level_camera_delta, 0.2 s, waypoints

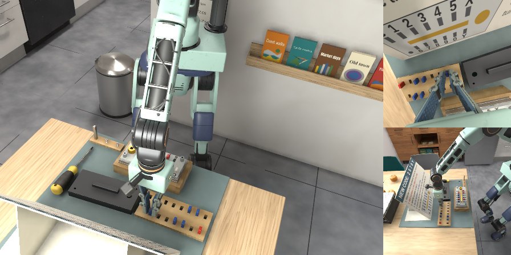R -37 817 550, 0 100 0, -94 0 34, 13. Base. Camera 864, 6 68 73, 100 -9 0

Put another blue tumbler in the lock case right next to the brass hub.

R500500500500500501493 B500500500
